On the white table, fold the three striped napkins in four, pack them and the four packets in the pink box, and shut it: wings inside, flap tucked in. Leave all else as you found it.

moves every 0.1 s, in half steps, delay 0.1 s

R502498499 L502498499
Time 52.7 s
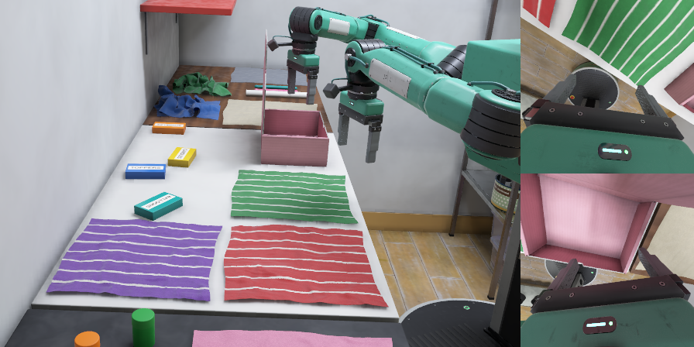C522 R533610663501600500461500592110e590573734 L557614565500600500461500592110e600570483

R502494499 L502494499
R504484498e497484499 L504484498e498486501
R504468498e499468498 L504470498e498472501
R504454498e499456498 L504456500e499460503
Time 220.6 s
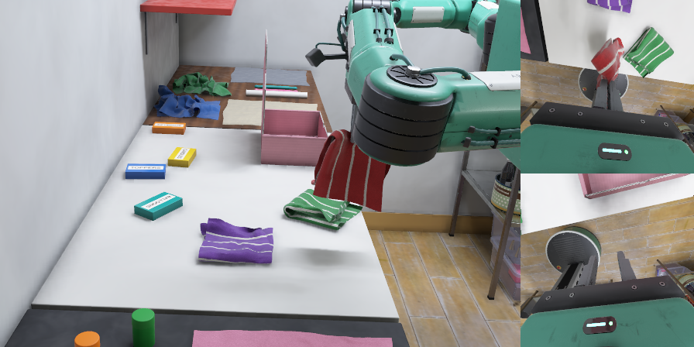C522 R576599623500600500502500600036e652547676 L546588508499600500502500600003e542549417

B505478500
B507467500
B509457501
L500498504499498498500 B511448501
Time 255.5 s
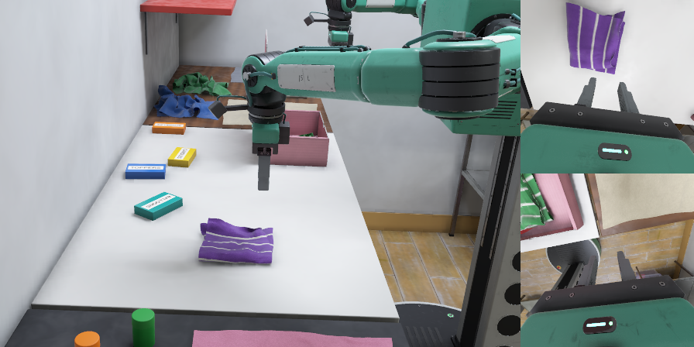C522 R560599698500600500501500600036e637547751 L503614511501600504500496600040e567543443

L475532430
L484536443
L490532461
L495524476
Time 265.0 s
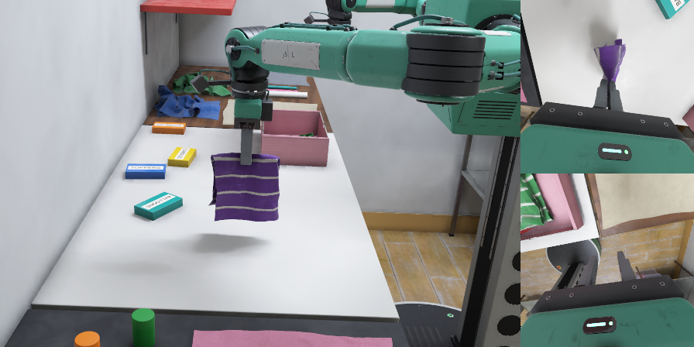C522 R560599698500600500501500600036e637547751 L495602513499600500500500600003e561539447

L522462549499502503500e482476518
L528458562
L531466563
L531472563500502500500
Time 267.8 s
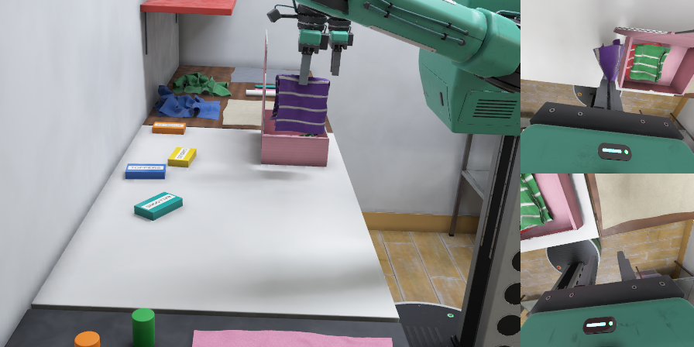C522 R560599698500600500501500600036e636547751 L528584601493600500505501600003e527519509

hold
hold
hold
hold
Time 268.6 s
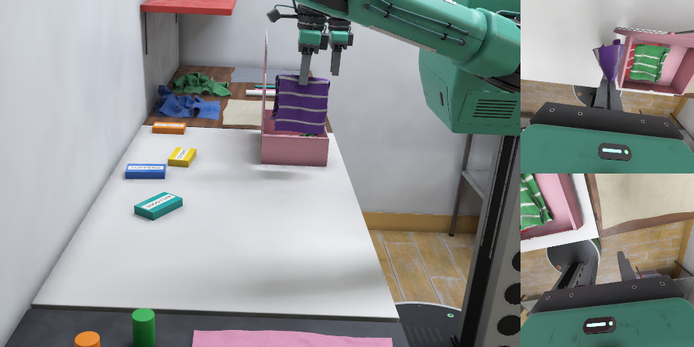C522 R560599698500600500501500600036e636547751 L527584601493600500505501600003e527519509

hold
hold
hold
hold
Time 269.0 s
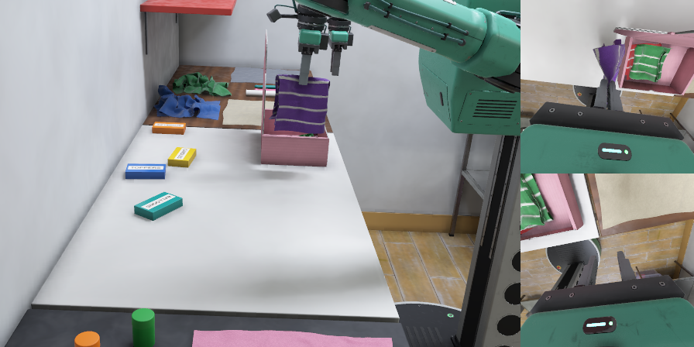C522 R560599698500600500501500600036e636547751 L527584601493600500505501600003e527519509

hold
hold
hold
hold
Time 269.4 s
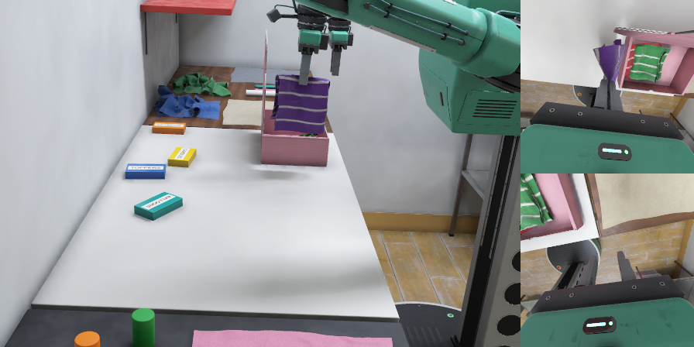C522 R560599698500600500501500600036e636547751 L527584601493600500505501600003e527519509

hold
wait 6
L503496505
L501496515
L502494526
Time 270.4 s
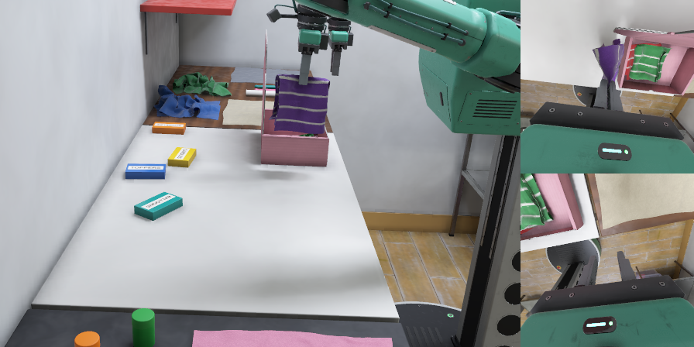C522 R560599698500600500501500600036e636547751 L527583602493600500505500600003e527518511

L501492535
L502492546
L503492552e497492557
L500494555
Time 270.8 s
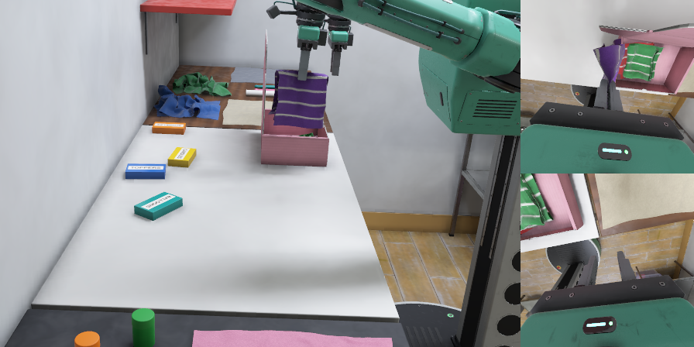C522 R560599698500600500501500600036e636547751 L527582611493600500505501600003e526518520

L501494557
L501498557
L500498555
L500500555
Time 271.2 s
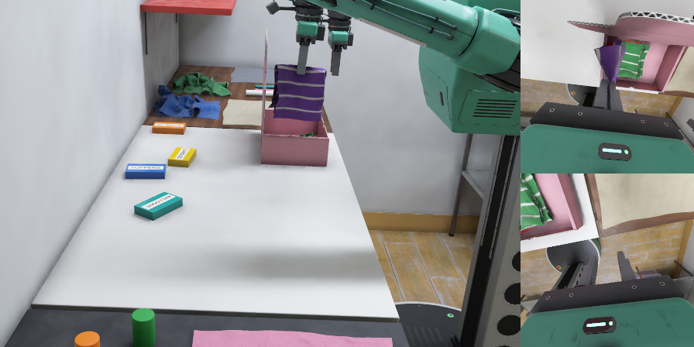C522 R560599698500600500501500600036e636547751 L527582624493600499505501600003e526518533

L500502555
L500502555e507504559
L500504555e509502560
L501504557
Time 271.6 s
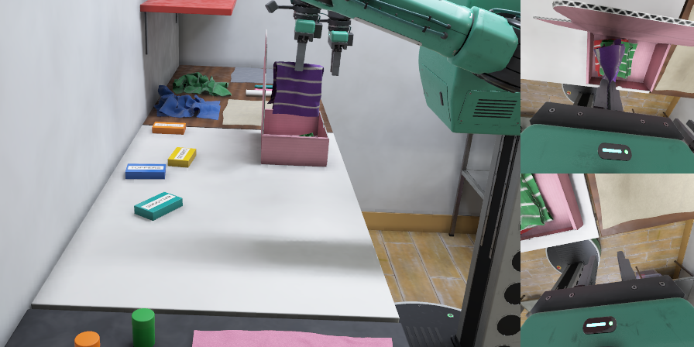C522 R560599698500600500501500600036e636547751 L527582635494600499505501600003e527519542

L503506556
L502510555
L501512553501502502500
L500518551
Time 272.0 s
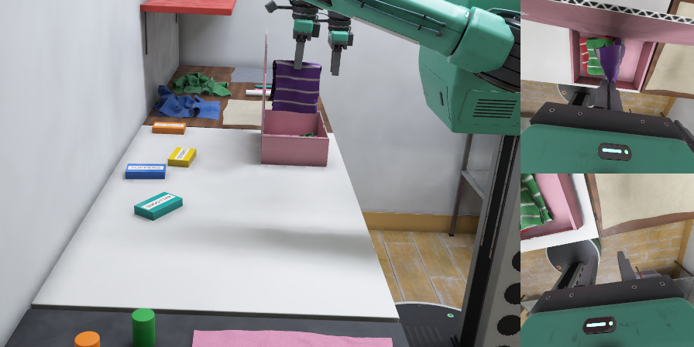C522 R560599698500600500501500600036e636547751 L527584648494600499505501600003e529521555

L500528547
L501536539
L502542532e511524541
L503548521
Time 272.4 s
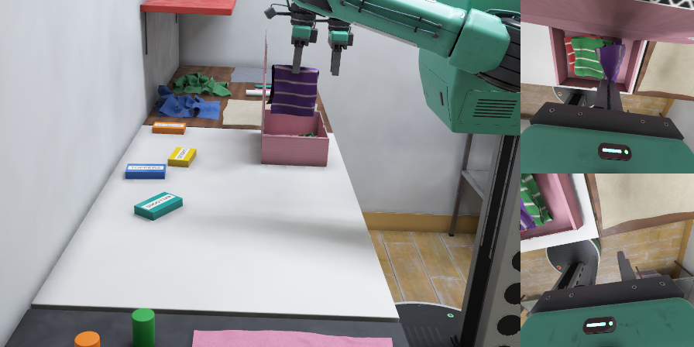C522 R560599698500600500501500600036e636547751 L527590658493600499506501600003e531526565

L504552507
L501554493
L503554483
L501548470
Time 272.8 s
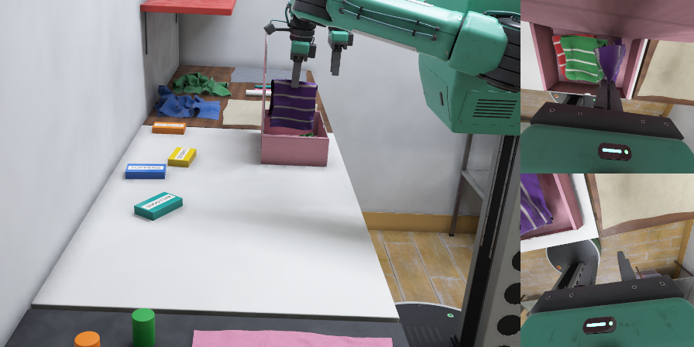C522 R560599698500600500501500600036e636547751 L527602661493600500505501600003e532532569

L503540461e487512473
L501534453e486506467
L502530450
L504530449
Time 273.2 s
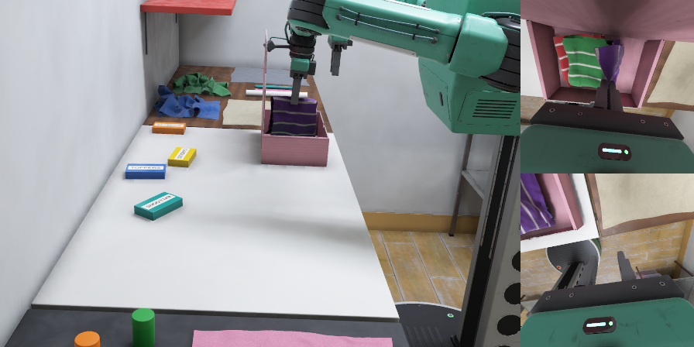C522 R560599698500600500501500600036e636547751 L527613652493600500506500600003e528536560

L502532450
L500534451502500499500
L502534454506500499500
L503536456511500499500
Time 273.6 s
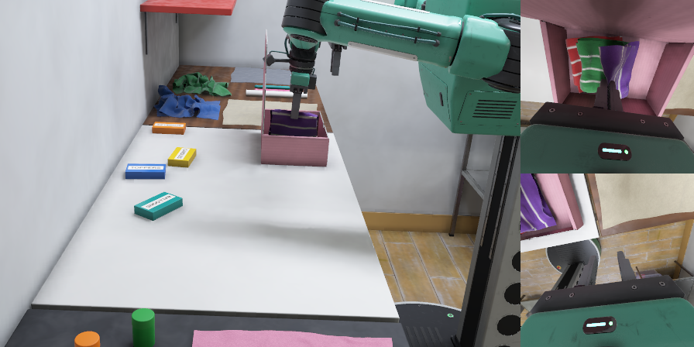C522 R560599698500600500501500600036e636547751 L527620642493600501505499600003e524539551

L504536458511500499500e489514454
L503534465509500500500
L503530474507500501500
L503524483
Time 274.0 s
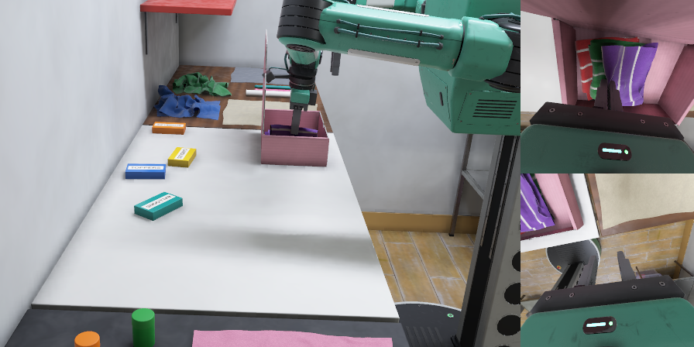C522 R560599698500600500501500600036e636547751 L527627635493599508505492600003e523541543

L501516488
L501508493
L503502496502500499500
hold
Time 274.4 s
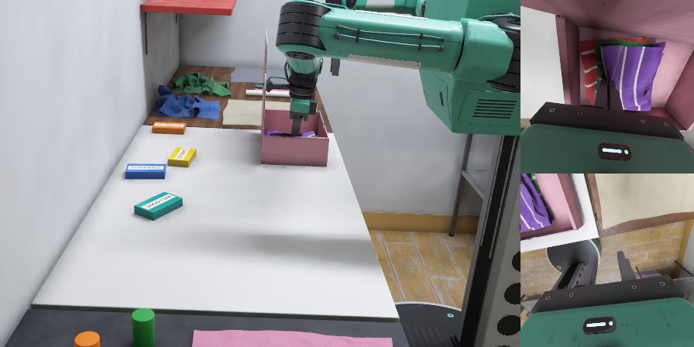C522 R560599698500600500501500600036e636547751 L527631632493599510505491599003e522543541

hold
hold
L502504495
L501510493501500502500
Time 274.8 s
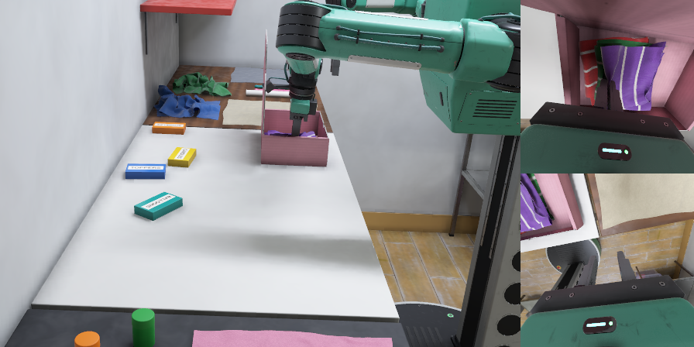C522 R560599698500600500501500600036e636547751 L527631632494599510505490599003e522544540

L500514491
L501512493
L502508495
hold
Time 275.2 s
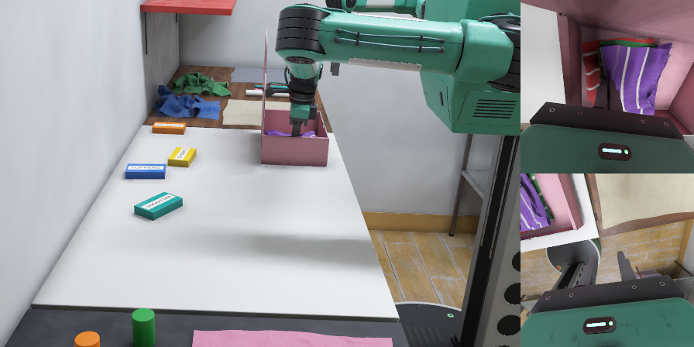C522 R560599698500600500501500600036e636547751 L527634631493599511505490599003e522545539

hold
hold
L501498497500500500525
hold
hold
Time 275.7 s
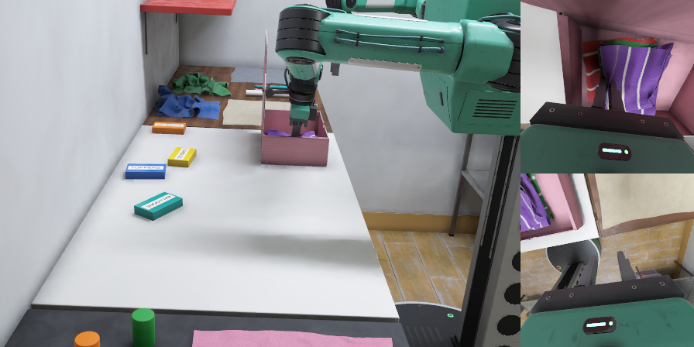C522 R560599698500600500501500600036e636547751 L527635631493599511505490599017e522546539

hold
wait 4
L504484498
L504466498
L503450496498498501500
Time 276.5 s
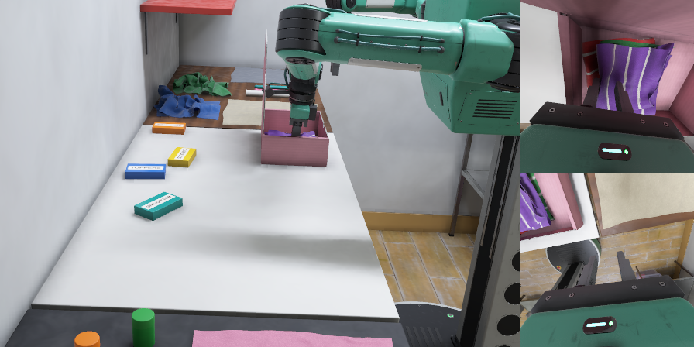C522 R560599698500600500501500600036e636547751 L527634631493599510505490599028e522545539

L505436493496498500500e504456498
L506418484489500501500e506442499
L505408473485500501500e509436496
L505420451487500500500
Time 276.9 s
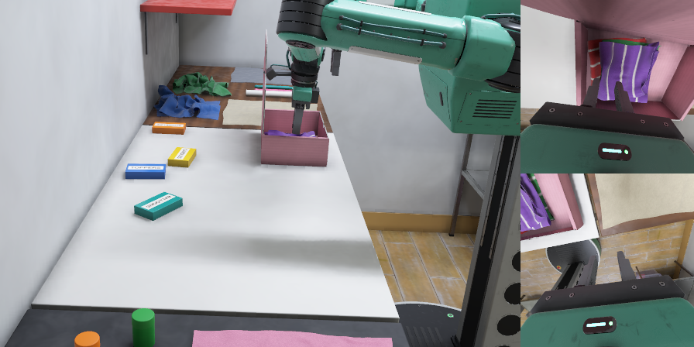C522 R560599698500600500501500600036e636547751 L527620629493599507505494600028e522536538

L505440433493500499500
L504466449
hold
L502500499
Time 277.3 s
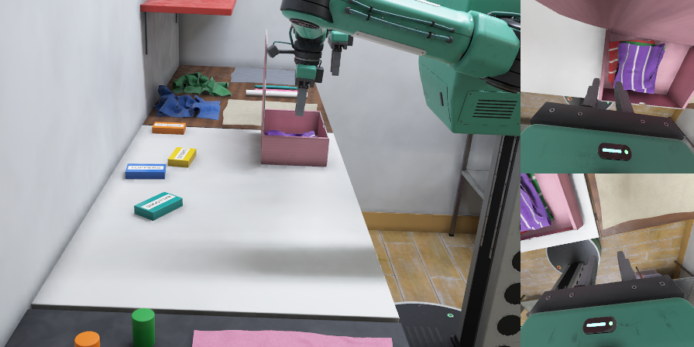C522 R560599698500600500501500600036e636547751 L528607619493600501505500600028e524527529

L501500502498500501500
L503498496498500501540
L503496483500500500540
L502494468500500500540
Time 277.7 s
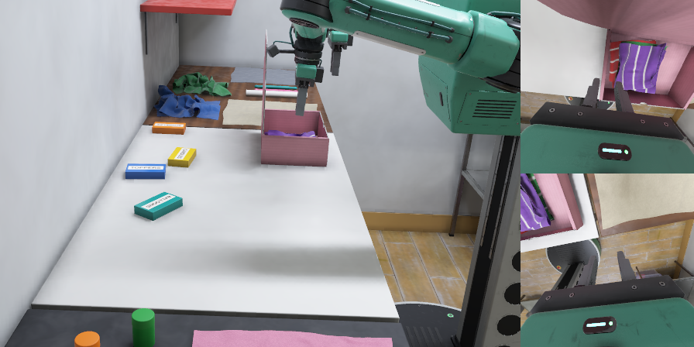C522 R560599698500600500501500600036e636547751 L528607619493600500505501600031e524526530

L500490451500500500540
L502488435500500500539e506486439
L500490418499502498500e510486424
L498492405499506498500e514492411
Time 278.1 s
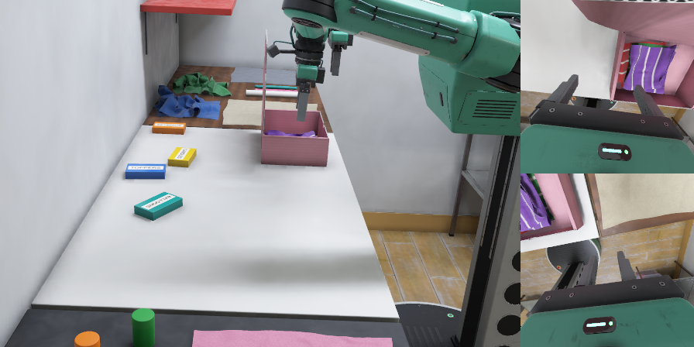C522 R560599698500600500501500600036e636547751 L528606609493600500505501600110e524525520

L489496401498510496500e518502404
L477498402498512496500e522508403
L465500406499512494500e524512408
L456500410499512494500e527512418
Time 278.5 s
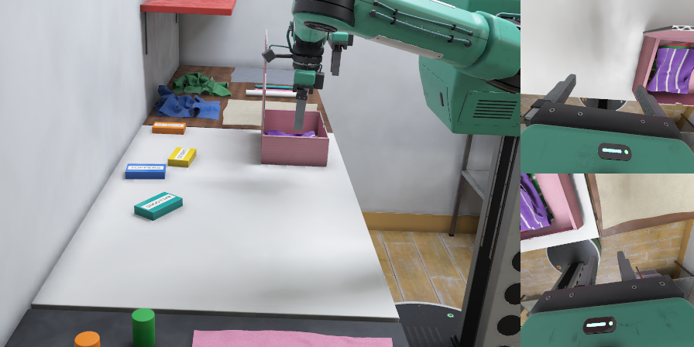C522 R560599698500600500501500600036e636547751 L524605586495600500513501599110e530525495

L449502414498514496500
L443502419498514496500
L436502424498514496500
L432504429499516498500
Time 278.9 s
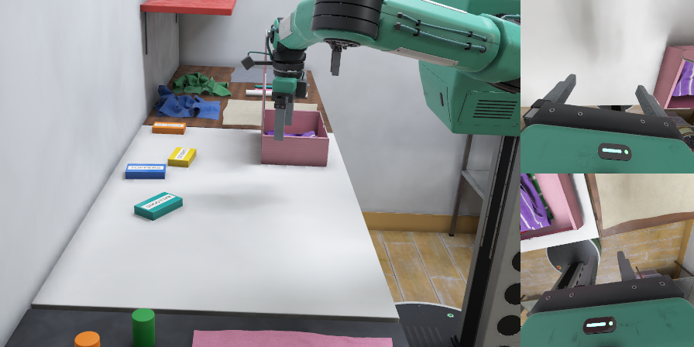C522 R560599698500600500501500600036e637547751 L514605570498600499521501598110e534527483

L425506437499518498500e513514472
L418510442500520500500e507512483
L415512448500518500500
L415514453498518501500
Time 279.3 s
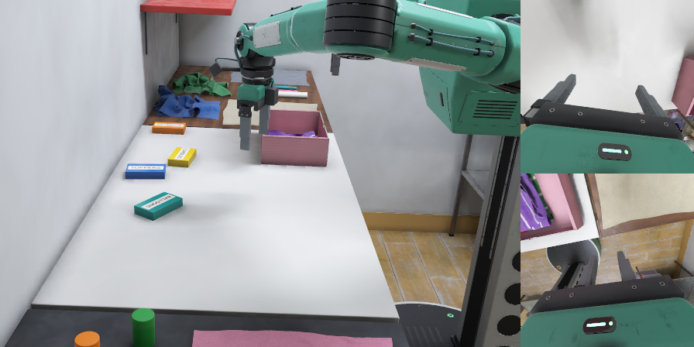C522 R560599698500600500501500600036e637547751 L495607555500600500536500593110e537532475

L414516460499518503500
L412520465501518502500e484520521
L408522467501518502500
L410526470499518503500
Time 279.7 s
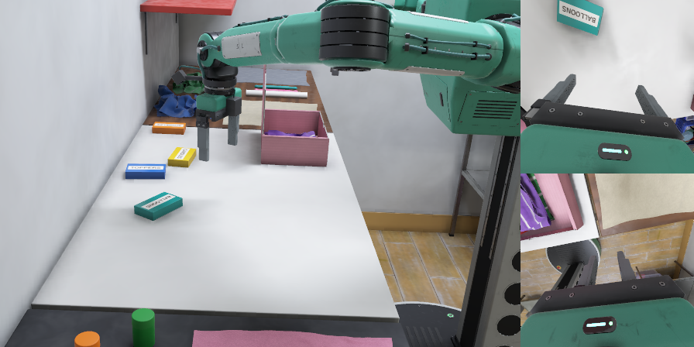C522 R560599698500600500501500600036e637547751 L478611548501600499546500589110e535536478

L413534476498514501500
L417540480500508500500
L429544486501504502500e473538553
L446544491
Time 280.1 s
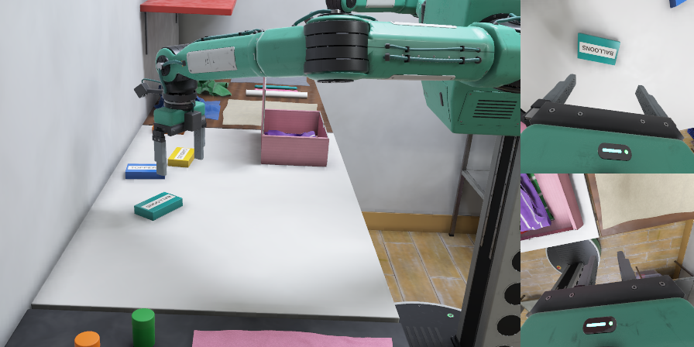C522 R560599698500600500501500600036e637547751 L457620542501600499555500583110e529545489

L464534495
L477524498499500503500
L488512499
hold
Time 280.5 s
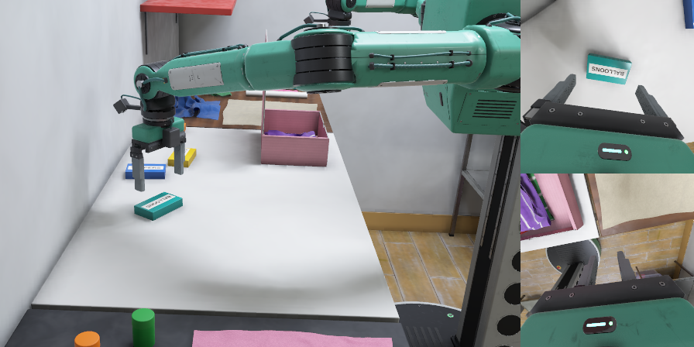C522 R560599698500600500501500600036e637547751 L449626541501600499556500583110e527549494

L501498497
hold
L502500499
L503508501
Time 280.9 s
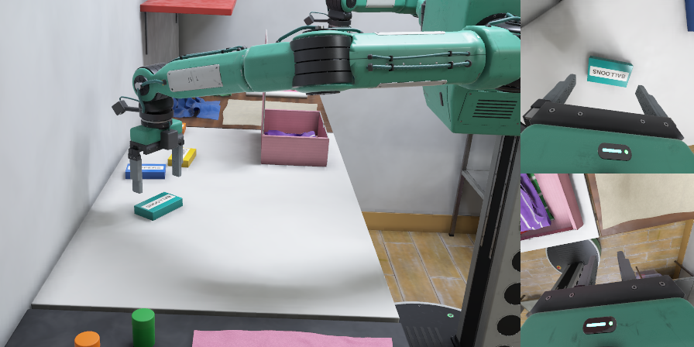C522 R560599698500600500501500600036e637547751 L449627541500600499556501583110e526550494

L501518502
L501532502502500499500
L501540502
L502544499
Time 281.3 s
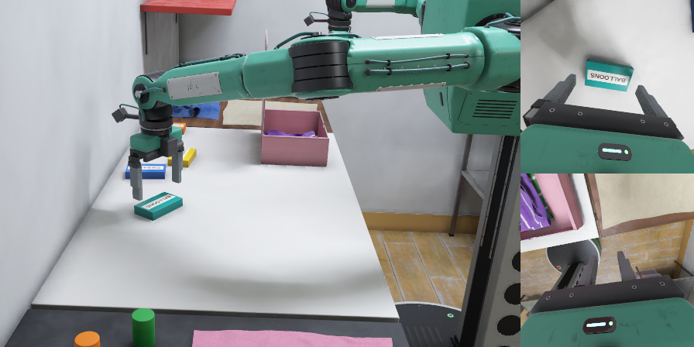C522 R560599698500600500501500600036e637547751 L448633542500600500556500583110e526554496

L502542499501498502500e497522512
L502534499
L504524498
L504512498
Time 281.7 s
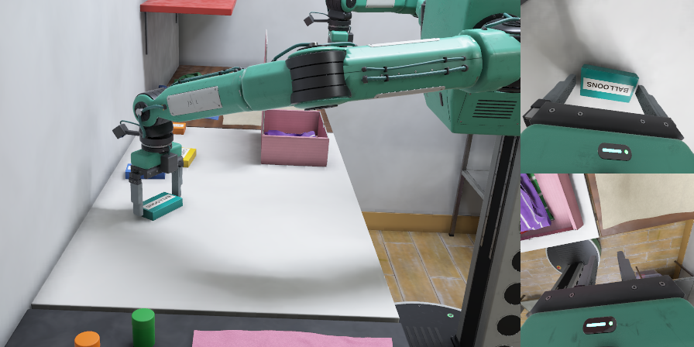C522 R560599698500600500501500600036e637547751 L448641542500600500555500583110e526558497

hold
hold
L502498499500500500497
hold
L502498499500500500497
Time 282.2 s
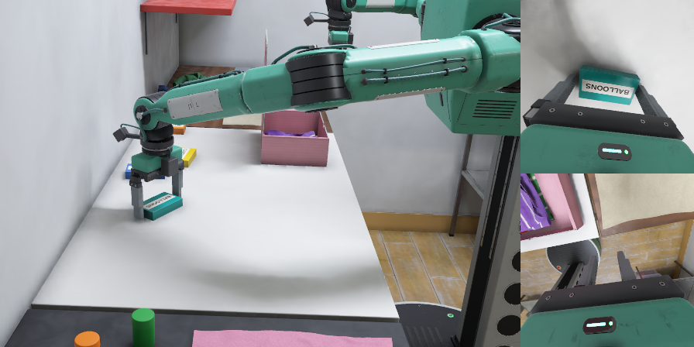C522 R560599698500600500501500600036e637547751 L448642542500600500555500583107e526558498

hold
L503498496500500500497
hold
L502498499500500500497
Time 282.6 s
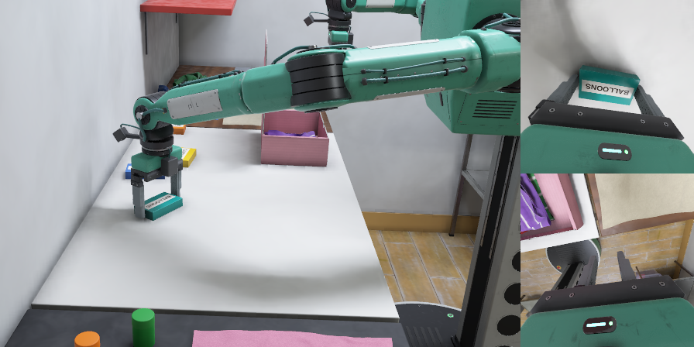C522 R560599698500600500501500600036e637547751 L448642542500600500555500583102e526558498

L502498499
L502498499500500500497
hold
L502498499500500500497
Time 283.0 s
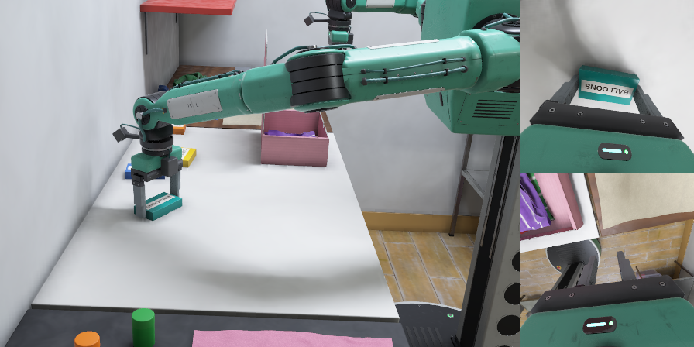C522 R560599698500600500501500600036e637547751 L448642542500600500555500583096e526558498

hold
L504498498503500501497
hold
L503498496500500500497
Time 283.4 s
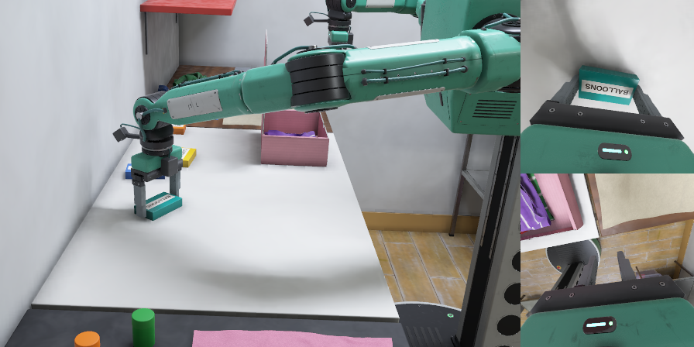C522 R560599698500600500501500600036e637547751 L448642542500600501555500583094e526558497

hold
L502498499500500500497
hold
hold
L504486498
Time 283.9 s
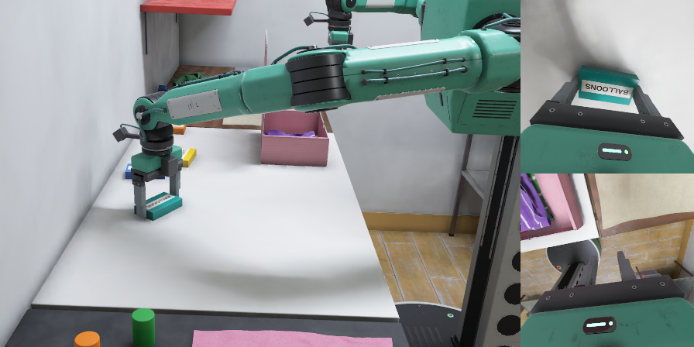C522 R560599698500600500501500600036e637547751 L448642542500600500555500583094e526558498

L504470498
L508454498500504500500
L517444498500508500500e505464482
L537436502500514500500
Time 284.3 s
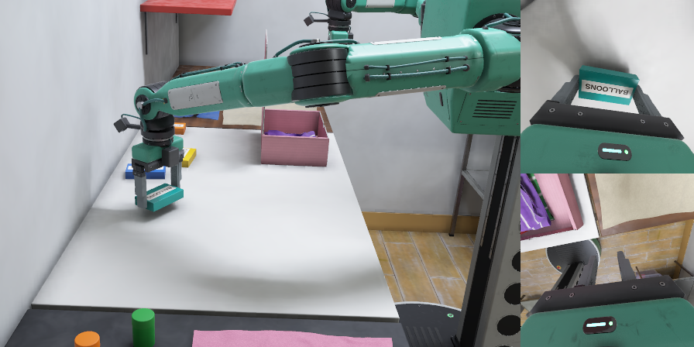C522 R560599698500600500501500600036e637547751 L450633542500600500558500582094e526553494

L556434506500522500500
L569440509500526500500
L576448510502526499500
L584460512502528499500e525470455
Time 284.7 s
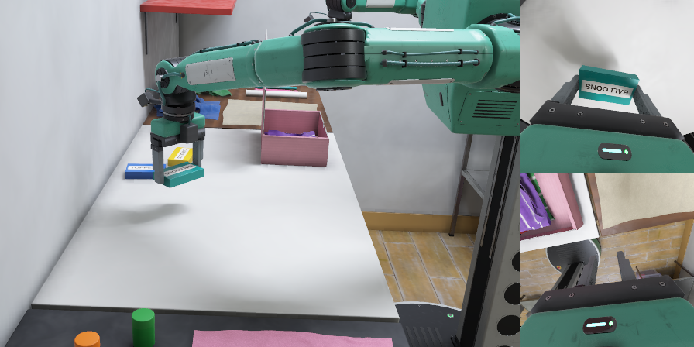C522 R560599698500600500501500600036e637547751 L461622544499600500569501572094e530545486

L588468515500530500500e522472463
L590474516499530498500e522474467
L591478518501528497500
L590484521501526497500
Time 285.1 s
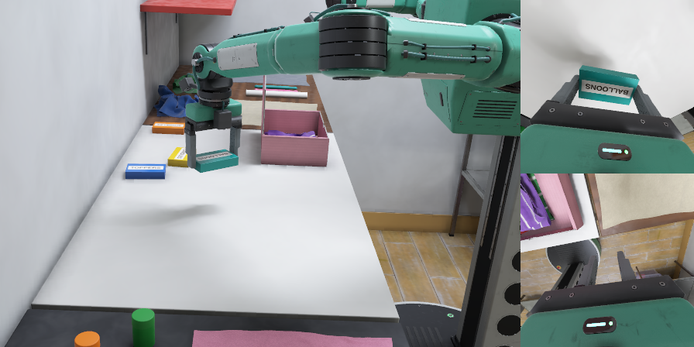C522 R560599698500600500501500600036e637547751 L480615547499600500583501556094e535539476

L591484522500526500500
L590486525500528500500e514486482
L589486528502528499500e509484491
L587490533501530497500
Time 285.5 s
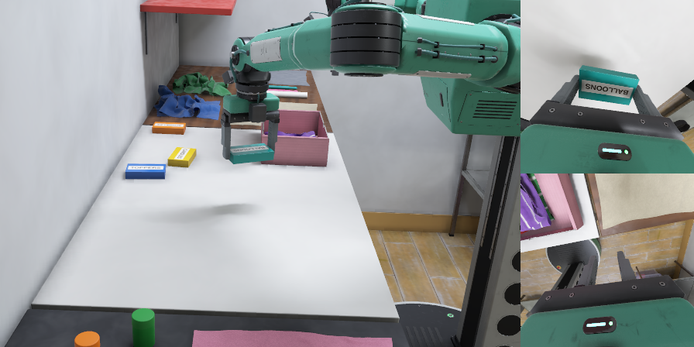C522 R560599698500600500501500600036e637547751 L499612552499600500593501538094e539536471

L583494537501530497500
L577496549503526501500
L571498559507520501500
L564498567506516499500e475498536
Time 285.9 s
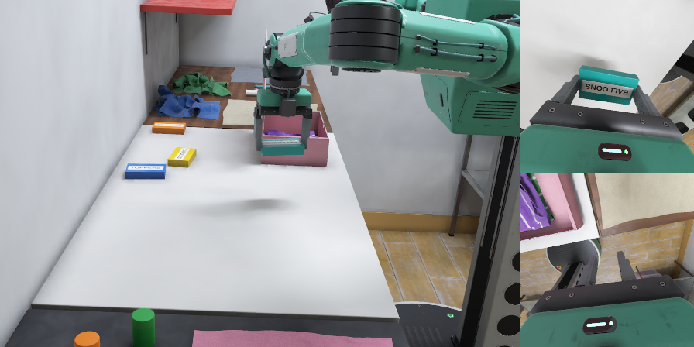C522 R560599698500600500501500600036e637547751 L516611562499600502598501518094e539535472

L557498572506516499500e470494552
L549498578507514501500
L542498582509514500500
L530498585509514500500
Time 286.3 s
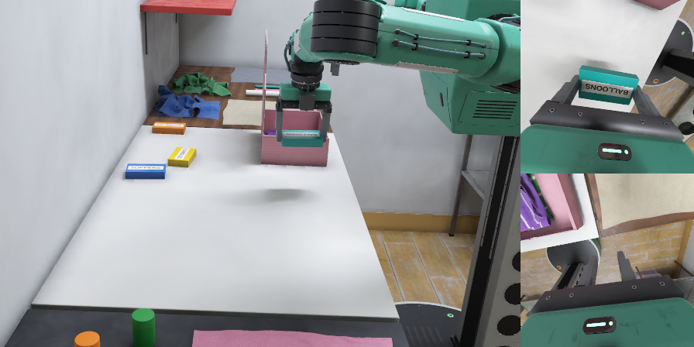C522 R560599698500600500501500600036e636547751 L528611580499600507600500506094e531534486

L521500588507512501500
L511498590504508500500e470502588
L504500591
L500498591
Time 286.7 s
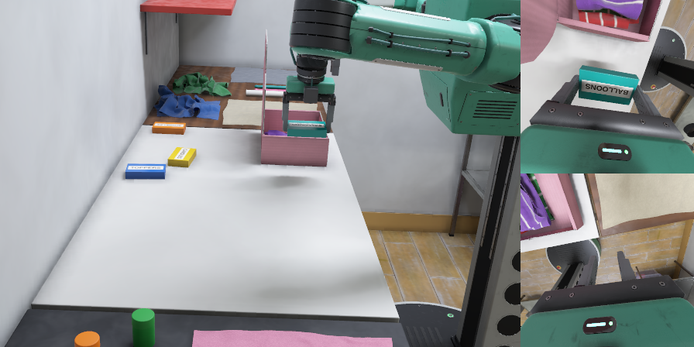C522 R560599698500600500501500600036e636547751 L531611597500599510600500500094e526536499

L499500589
L499500589
L501500589e492504593
L501500589e497500595
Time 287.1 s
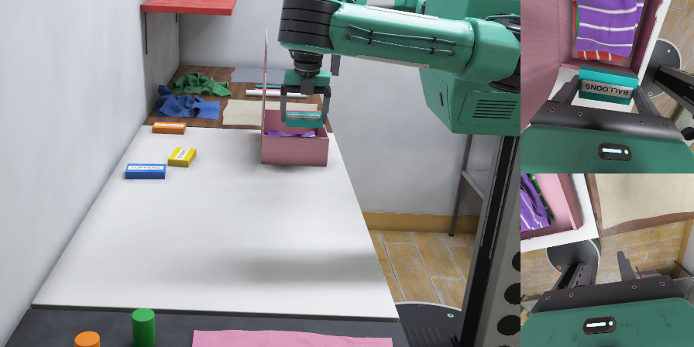C522 R560599698500600500501500600036e636547751 L531612617500599510600500500094e522537519

L499500589
L499502589
L499502589
L496502589
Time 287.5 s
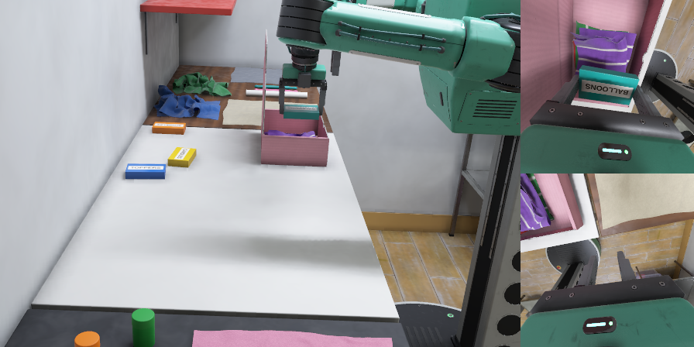C522 R560599698500600500501500600036e636547751 L530612637500599510600500500094e522539538

L495502589e518512587
L494506588
L492510584
L491524564
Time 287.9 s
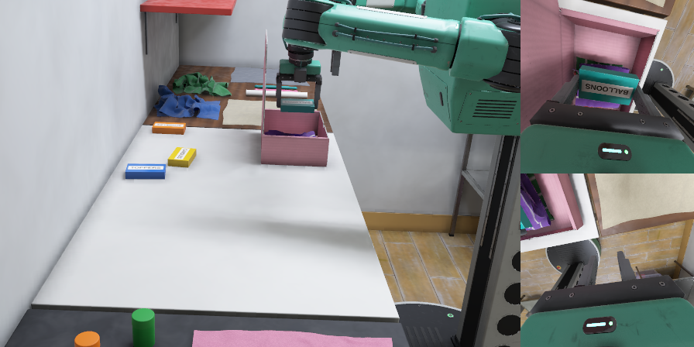C522 R560599698500600500501500600036e636547751 L529614657501599510600499500094e526542557

L491534540
L494536519
L496528506
L498514501
